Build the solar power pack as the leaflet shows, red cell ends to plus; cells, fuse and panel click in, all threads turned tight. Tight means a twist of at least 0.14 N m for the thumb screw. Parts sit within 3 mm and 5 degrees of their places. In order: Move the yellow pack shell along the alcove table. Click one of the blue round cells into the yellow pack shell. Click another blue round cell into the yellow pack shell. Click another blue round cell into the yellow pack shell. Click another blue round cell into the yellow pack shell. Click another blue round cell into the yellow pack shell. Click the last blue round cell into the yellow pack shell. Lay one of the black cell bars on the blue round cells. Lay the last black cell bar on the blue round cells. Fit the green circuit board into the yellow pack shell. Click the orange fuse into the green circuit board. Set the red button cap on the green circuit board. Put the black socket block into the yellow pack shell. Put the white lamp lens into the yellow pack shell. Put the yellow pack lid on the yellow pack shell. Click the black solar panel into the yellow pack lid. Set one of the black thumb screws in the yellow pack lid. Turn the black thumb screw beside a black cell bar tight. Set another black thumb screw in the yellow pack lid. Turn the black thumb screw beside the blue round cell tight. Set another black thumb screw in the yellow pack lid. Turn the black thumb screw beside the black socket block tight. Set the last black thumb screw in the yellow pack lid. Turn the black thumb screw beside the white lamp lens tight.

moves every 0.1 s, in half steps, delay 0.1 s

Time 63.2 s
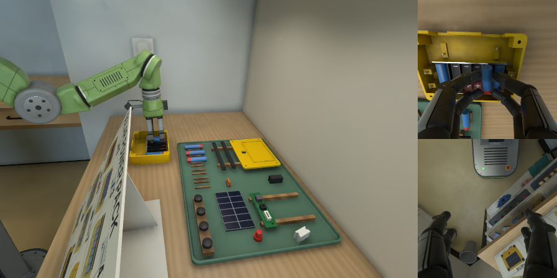C528 R387564285500600500555500584126t518426647i518574647m482574647r482426647e317529302 L457596436505600501480500598017t519515645i518483646m482483646r482516646e388552400

Lt500503501
hold
Lt500503501
Lt500504501
L498494502t500499502i500503501m500503501r500495500
L498488502
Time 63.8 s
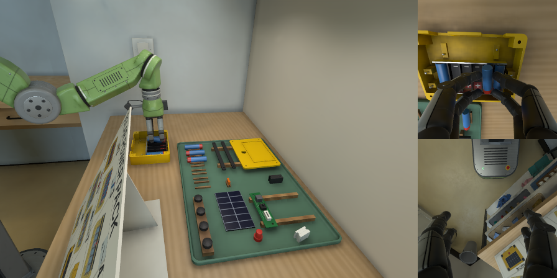C528 R387564285500600500555500584126t518426647i518574647m482574647r482426647e317529302 L457596436505600501480500598017t519516645i518483646m482483646r482516646e388552400

L496484499500500502500t500498501i500504500m500504500
L494484499498500508500t500495500i500505500m500505500r500495500
L496488499498500508500t500494500i500505500m500505500r500495500
L498492500i500505500m500505500r500495500
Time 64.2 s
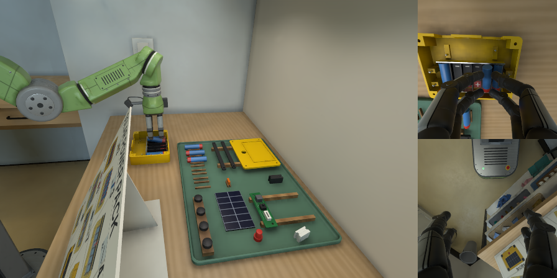C528 R387564285500600500555500584126t518426647i518574647m482574647r482426647e317529302 L456593436501600500480500598009t519513647i518487647m482487647r482511647e389551400

L496496499500500502500t500495500i500505500m500505500r500495500
Lt500495500i500505500m500505500r500496500
L498504500t500495500i500505500m500505500
L498514500t500495497i500508496m500508496r500492496
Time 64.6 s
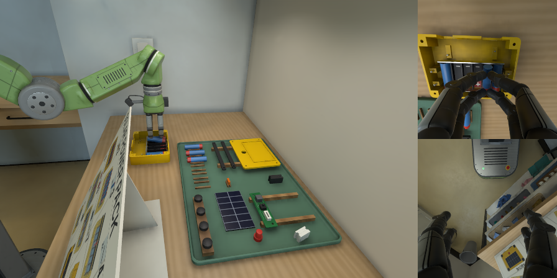C528 R387564285500600500555500584126t518426647i518574647m482574647r482426647e317529302 L456592436500600500480500598000t519506647i518492647m482492647r482506647e391550401

L498524500i500509496
L496534499i500509495m500507496r500492496
L496536499
hold
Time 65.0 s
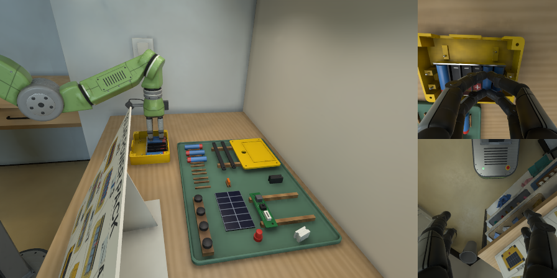C528 R386564285500600500555500584126t518426647i518574647m482574647r482426647e317529302 L456595436500600500480500598000t519506645i518492646m482493646r482505646e391551401

L498518500
hold
hold
L500502500t500498499i500506497m500505498r500495498
L500486500500502502500t500505500i500499499m500498500r500502500
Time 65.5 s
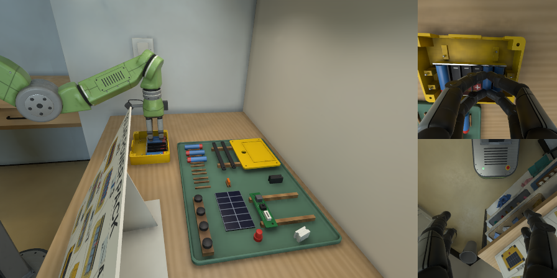C528 R386564285500600500555500584126t518426647i518574647m482574647r482426647e317529302 L456596436501600500480500598000t519505645i518493646m482493645r482505645e390551400

L502466498500508502500t500511501i500491501m500491501r500511501
L505452495500518500500t500513501i500488501m500488501r500514501
L513458487500540498500
L523472481500562498500
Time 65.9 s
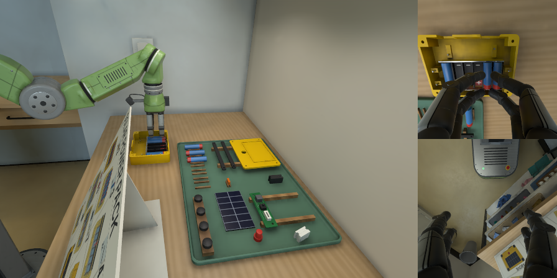C528 R387564286500600500555500584126t518426647i518574647m482574647r482426647e317529302 L457591436500600500484500599008t519513646i518489646m482488646r482510646e391549401

L532482477498578498500m500498500
L536488475498586498500
L536490475499588496500
L537490474499588496500
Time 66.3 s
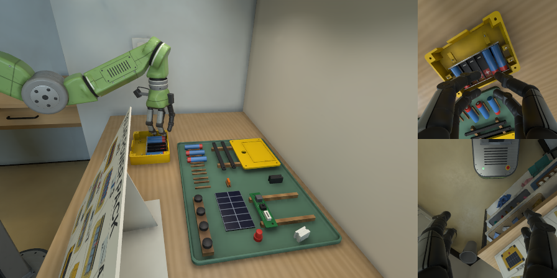C528 R387564285500600500555500584126t518426647i518574647m482574647r482426647e317529302 L464586431502600499538500592022t519519646i518481646m482481647r482519647e395545401

L534490475497588495500
L534494475497588497500
L536496475497588497500
L537498474497588497500
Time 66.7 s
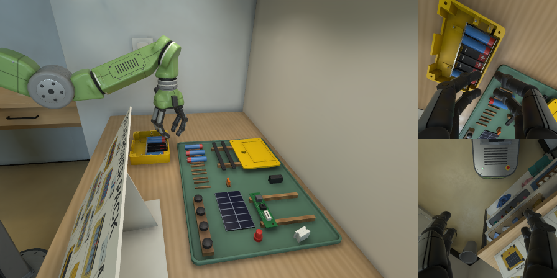C528 R387564285500600500555500584126t518426647i518574647m482574647r482426647e317529302 L471585426502600496582500557022t519519646i518481646m482481647r482519647e401541401

L537500474497588497500
L537502474496586499500
L537502474498588500500
L534504475498588500500
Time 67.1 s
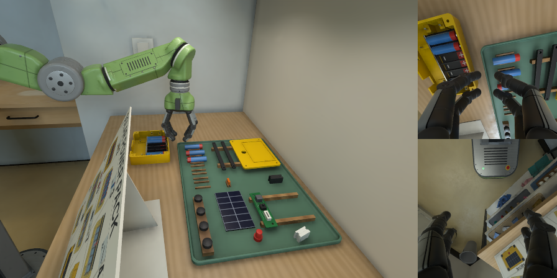C528 R387564285500600500555500584126t518426647i518574647m482574647r482426647e317529302 L480585420498600493599501488022t519519646i518481646m482481647r482519647e409535401

L534506475496588499500
L537508474496588499500
L537510474498588500500
L537510474498584500500
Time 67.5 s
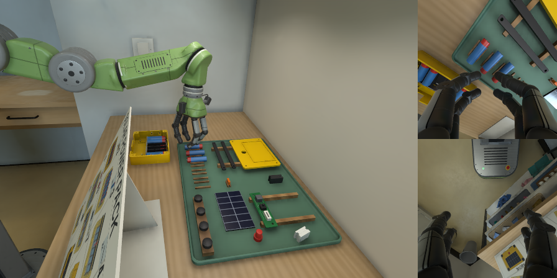C528 R387564285500600500555500584126t518426647i518574647m482574647r482426647e316529302 L488587415493599493572501430022t519519646i518481646m482481647r482519647e418529400

L530508478498572500500
L520506482500554500500
L512502491500536500500
L506500493500520500500
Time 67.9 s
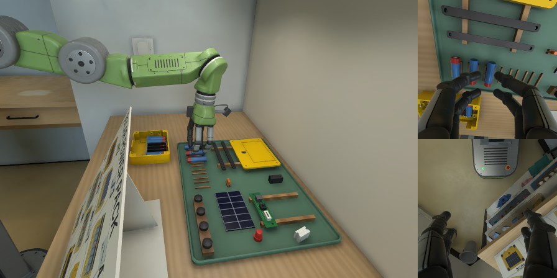C528 R387564285500600500555500584126t518426647i518574647m482574647r482426647e316529302 L495590410488599497527500404022t519519646i518481646m482481647r482520647e426523398

L501498496
L498498500500502498500
hold
hold
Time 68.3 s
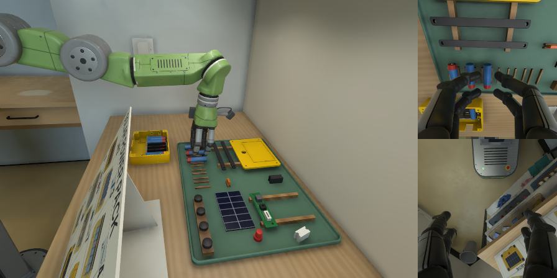C528 R387564285500600500555500584126t518426647i518574647m482574647r482426647e316529302 L496590409488599498518500402022t519519646i518481646m482481647r482520647e428521397

hold
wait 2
L498510500
L498524500
L498534498500498500500
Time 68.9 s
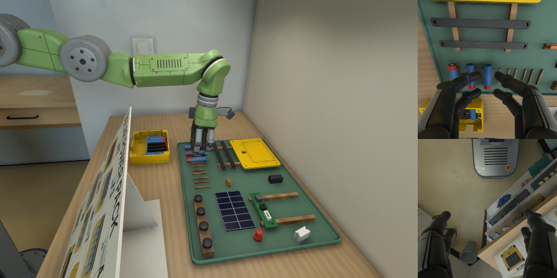C528 R387564285500600500555500584126t518426647i518574647m482574647r482426647e316529302 L496591409489599498517500402022t519519646i518481646m482481647r482520647e428522397

L500534498
L498528500
L498518500
hold
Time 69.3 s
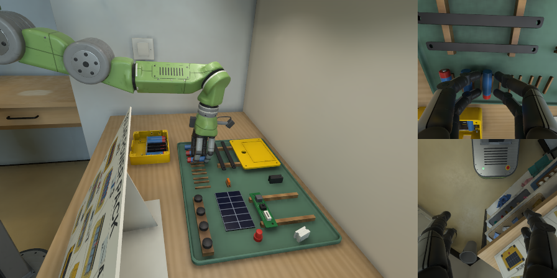C528 R387564285500600500555500584126t518426647i518574647m482574647r482426647e316529302 L497598409488599498518500402022t519519646i518481646m482481647r482519647e429523398

L496502501
Li500498501
hold
Lt500497501i500500501m500496500r500503500
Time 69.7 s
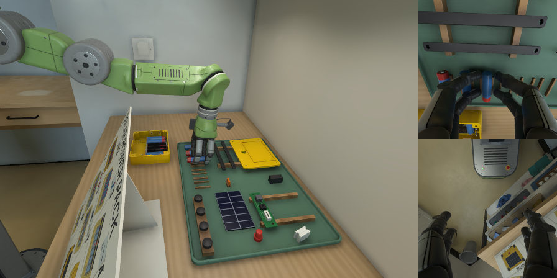C528 R387564285500600500555500584126t518426647i518574647m482574647r482426647e316529302 L497599409489599498518501402021t519519646i518483646m482481647r482519647e429524398

Li500503500
Lt500497501r500503500
Lt500496501i500502500
hold
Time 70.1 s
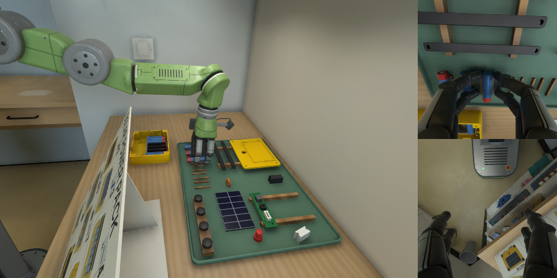C528 R387564285500600500555500584126t518426647i518574647m482574647r482426647e316529302 L497599409489599498518500402018t519517647i518484647m482478647r482522647e429524398

L496502499t499496501i500502500
Lt499494500
Lt499492499
Lt500490496i500503500
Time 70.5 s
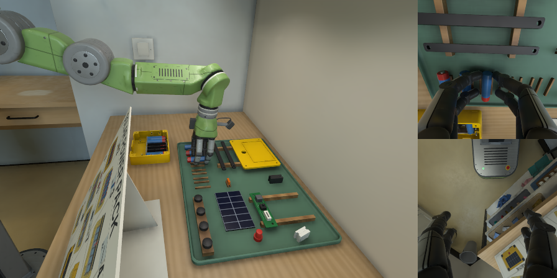C528 R387564285500600500555500584126t518426647i518574647m482574647r482426647e316529302 L497599409489599498518500402016t518516649i518483647m482477647r482523647e429524398

Lt501488495
Lt501488495
Lt501488495i500504500
hold
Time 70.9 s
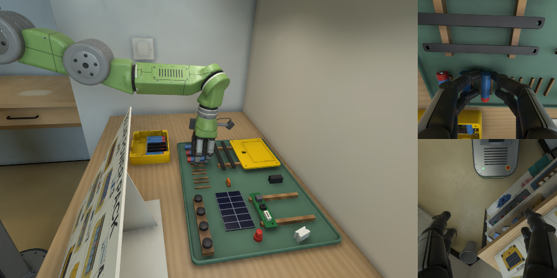C528 R387564285500600500555500584126t518426647i518574647m482574647r482426647e316529302 L497599409489599498518500402013t518512648i518482648m482477647r482523647e429524398

L496502501500500498500t500498499i500503499m500503500r500497500
L493500503502500484500m500505500r500495500
L491498502505498468500
L490494500506498464500m500505500r500495500
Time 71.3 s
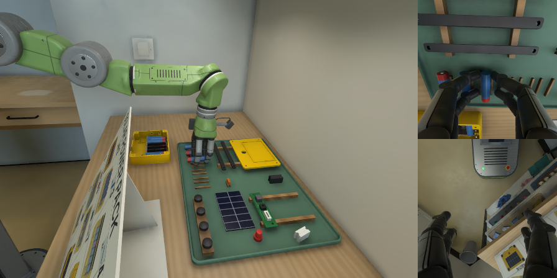C528 R387564285500600500555500584126t518426647i518574647m482574647r482426647e316529302 L497599409494600499518500402015t519512648i518481648m482479647r482521647e425527397

L490492498507500471500m500501500r500495500
L494494499504500484500r500495500
Lm500499500r500495500
Lr500495500
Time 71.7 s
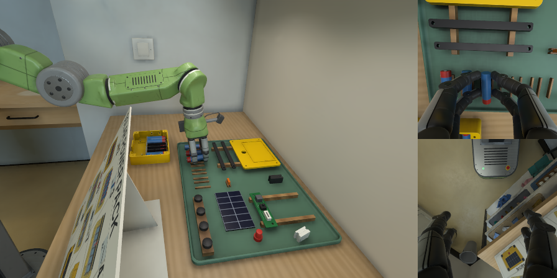C528 R386564285500600500555500584126t518426647i518574647m482574647r482426647e316529302 L496598409514599503519500402015t519512648i518481648m482482647r482515647e412537395

L498498500i500504498m500502499r500499499
L496486501t500493497i500511496m500508497r500494497
L496470501t500489495i500516494m500514495r500489495
L496456501500494498500t500487494i500519493m500516494r500485494
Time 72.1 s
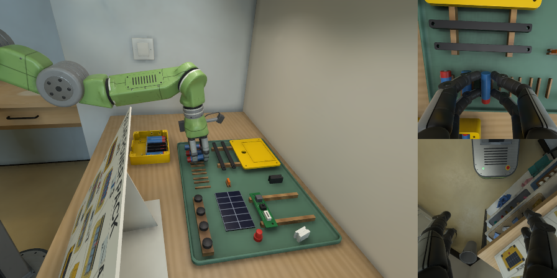C528 R387564285500600500555500584126t518426647i518574647m482574647r482426647e316529302 L496598409513599503519500402015t519512648i518481648m482481647r482513647e412537395

L492452500500486500500
L484460500500466502500m500514495
L474470504499444504500
L466484507497426505500
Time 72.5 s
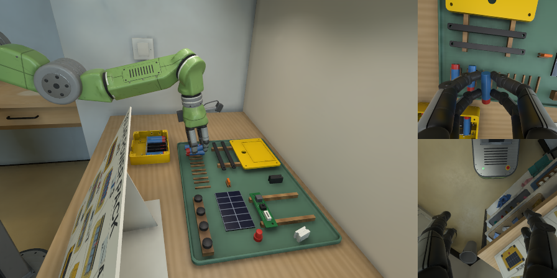C528 R387564285500600500555500584126t518426647i518574647m482574647r482426647e316529302 L495589410513599504531500405013t519511647i518482647m482483646r482512646e411535394

L463488508497416505500
L461492510497412505500
L459492509497412503500
L459490509495412503500
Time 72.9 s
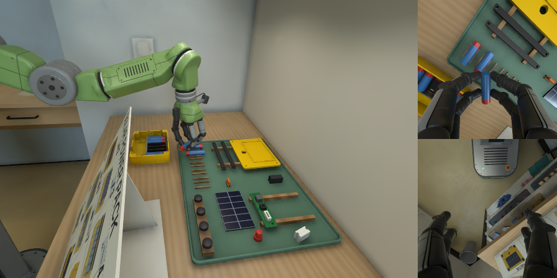C528 R387564285500600500555500584126t518426647i518574647m482574647r482426647e316529302 L487586412507600507578500438013t519511647i518482647m482483646r482512646e408537394

L461490510495410503500
L461494510495410503500
L459498509496412501500
L459500511496412501500
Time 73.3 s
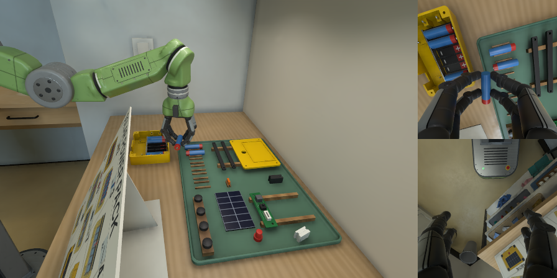C528 R387564285500600500555500584126t518426647i518574647m482574647r482426647e316529302 L479585414501600506600499499013t519511647i518482647m482483646r482512646e405539395

L461502510494412499500
L461506510494412499500
L459508509496410499500
L459508509497410497500
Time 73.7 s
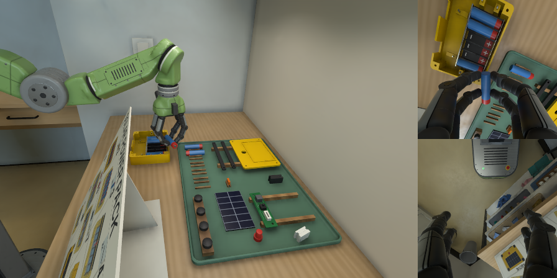C528 R387564285500600500555500584126t518426647i518574647m482574647r482426647e317529302 L471586416499600502581500559013t519511647i518482647m482483646r482512646e399543396

L459508509497412497500
L459508509497412497500
L459508509499414496500
L466508507501428496500
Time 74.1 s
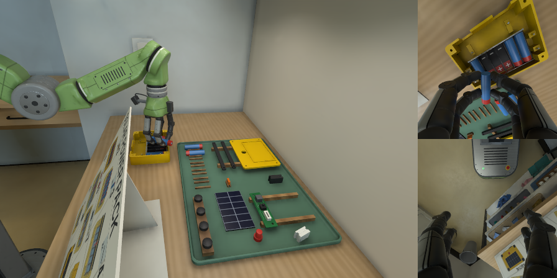C528 R387564285500600500555500584126t518426647i518574647m482574647r482426647e317529302 L463588418501600499527500596013t519511647i518482647m482483646r482512646e392548396

L474504506500446498500
L483502504500464500500
L489502502500478500500
hold
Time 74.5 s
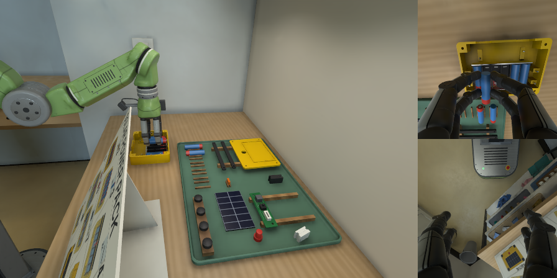C528 R387564285500600500555500584126t518426647i518574647m482574647r482426647e317529302 L458589419504600501488500599013t519511647i518482647m482483646r482512646e387552394

hold
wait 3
L496498499
hold
hold
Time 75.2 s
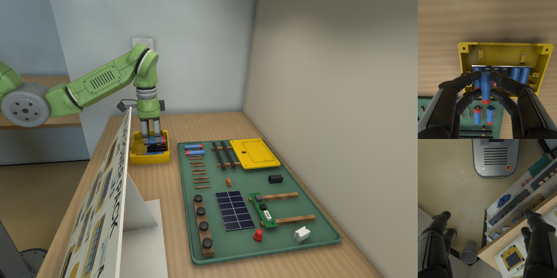C528 R387564285500600500555500584126t518426647i518574647m482574647r482426647e317529302 L457589419503600501481500598013t519511647i518482647m482483646r482512646e386552394

hold
L498506502500502500500
L497516503500506502500
L495522503
L497522503
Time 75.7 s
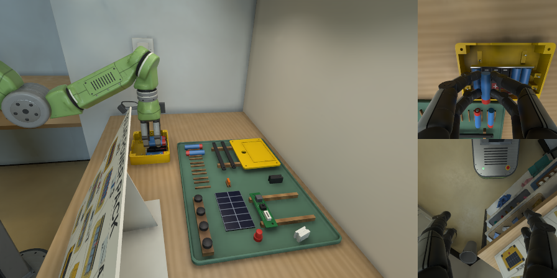C528 R387564285500600500555500584126t518426647i518574647m482574647r482426647e317529302 L457592420502600501484500599013t519511647i518482647m482483646r482512646e386552394

L498518502
L498512500
hold
L496500499
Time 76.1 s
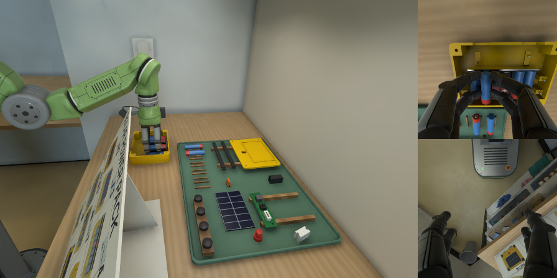C528 R387564285500600500555500584126t518426647i518574647m482574647r482426647e317529302 L457596420502600501484500599013t519511647i518482647m482483646r482512646e386554394

hold
hold
L496500499t500494498i500509497m500507498r500493498
Lt500499500i500501500m500501500r500499500
Lt500501500i500499500m500499500r500501500
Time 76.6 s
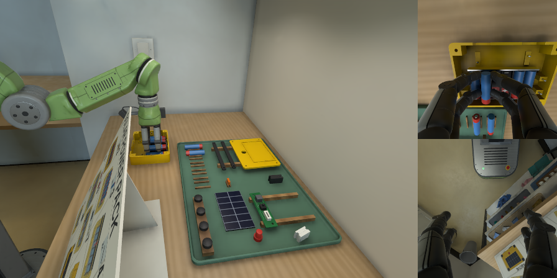C528 R387564285500600500555500584126t518426647i518574647m482574647r482426647e317529302 L457596420502600501484500599013t519512647i518482647m482483646r482513646e385554394

Lt500501500i500498500m500498500r500501500
Lt500501499i500497500m500498500r500502499
Lt500502499i500496500m500497499r500502499
Lt500510499i500491500m500492500r500507500
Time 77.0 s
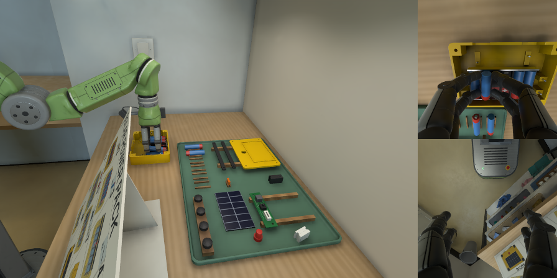C528 R387564285500600500555500584126t518426647i518574647m482574647r482426647e317529302 L457596420502600501484500599016t519514647i518482647m482481646r482514646e385554394

Lt500509499i500490500m500490500
Lt500506500i500489501m500490501r500505501
Lt500501500i500490501m500491501r500503500
Lt500499500m500491502
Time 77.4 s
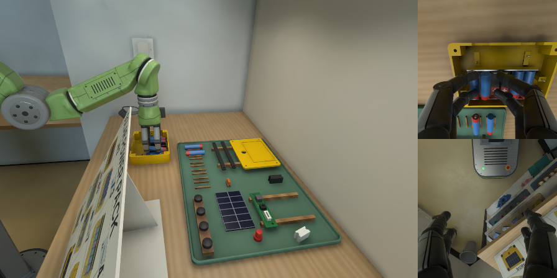C528 R387564285500600500555500584126t518426647i518574647m482574647r482426647e317529302 L457596420503600501484500599030t519523647i518477646m482476645r482521647e385554394

Li500492501
Li500492502m500492502
Lm500492502
hold
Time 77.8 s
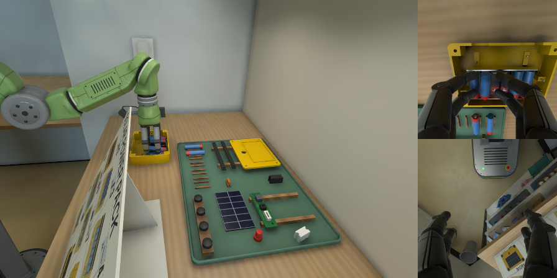C528 R386564285500600500555500584126t518426647i518574647m482574647r482426647e317529302 L457595420503600501484500599031t519522647i518475646m482474646r482522646e385554394

L499498496t500495500i500501501m500501501r500496500
L499488496i500503501m500503501
L501484496t500495500i500504501r500496500
L506484499500500502500t500495500i500505500m500505500r500495500
L508490500t500495500i500505500m500505500
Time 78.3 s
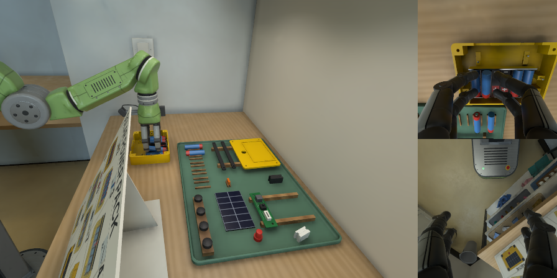C528 R387564285500600500555500584126t518426647i518574647m482574647r482426647e317529302 L457594420502600501484500599024t519517646i518477647m482476647r482519646e386553394

L512492501500500502500t500495500i500506500m500505500r500496500
L508494500500500502500t500495500i500505500m500505500r500495500
Lt500495500i500505500m500505500
Lt500495500i500506500m500505500r500495500
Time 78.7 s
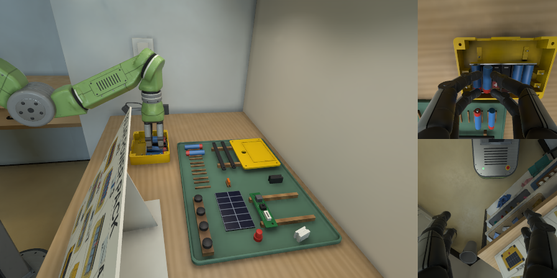C528 R387564285500600500555500584126t518426647i518574647m482574647r482426647e317529302 L459593420501600500484500599014t519512647i518482647m482481647r482514646e389552395

Lt500495500i500505500m500505500r500495500
L498504500t500496500i500506500m500505500r500495500
L498514500i500506500m500505500r500495500
L498522500t499500500i500506500m500505500r500496500
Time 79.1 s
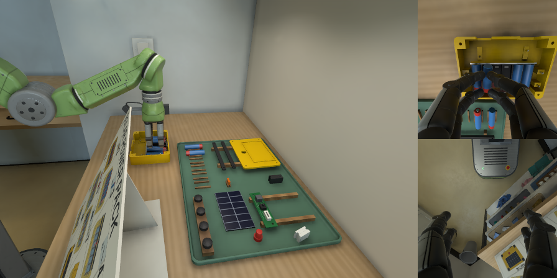C528 R387564285500600500555500584126t518426647i518574647m482574647r482426647e317529302 L459593420500600500484500599000t519505647i518489647m482487647r482508647e389552395

L498528500i500503500m500505500
L498524500i500501499m500505500
Lt500499499i500505498m500502499r500499500
Lt501494497i500513495m500509496r500492497
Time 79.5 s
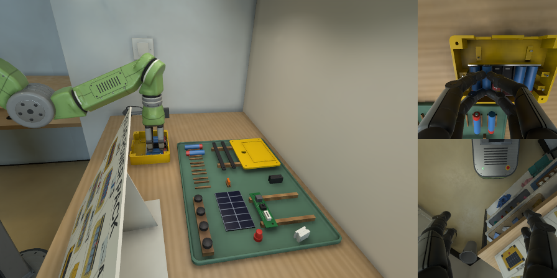C528 R386564285500600500555500584126t518426647i518574647m482574647r482426647e317529302 L459596420501600500484500599000t518505647i518490648m482491647r482505646e389553395

hold
hold
L498502500t500497499i500510496m500506497r500493498
L498486500t500505500i500502497m500499498r500501499
